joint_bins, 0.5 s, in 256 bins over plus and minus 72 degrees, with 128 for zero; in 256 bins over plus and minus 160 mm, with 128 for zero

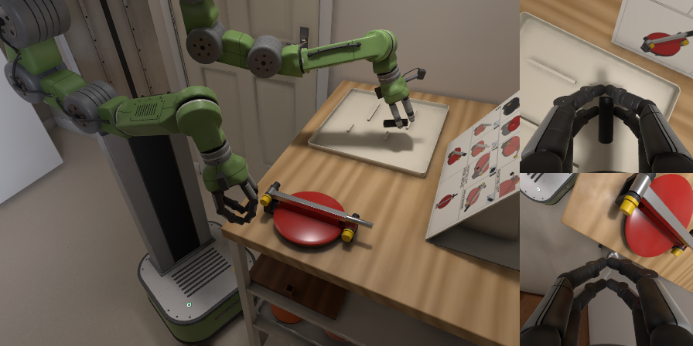R joints -21 -29 90 45 37 -110 4, 504 -29 116, 24 11 -96, 58 78 23, 0, tips 18 -5 147, 18 8 147, -18 6 147, -18 -7 147. L joints 40 2 60 40 26 -90 120, 526 580 90, 32 29 -90, 68 -73 1, 0, tips 18 4 146, 18 -9 146, -18 -17 146, -18 18 146. Torso joints 801. Base. Camera 956 -318 671, -61 47 -64, 65 75 -7

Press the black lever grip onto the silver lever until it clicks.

118 123 140 116 131 128 225 0 128 126 129 128 131 130 128 130 130 128 126 130 105 134 129 119 130 122 142 0 128 128 128 128 128 128 128 128 128 128 128 128 128 128 128 128
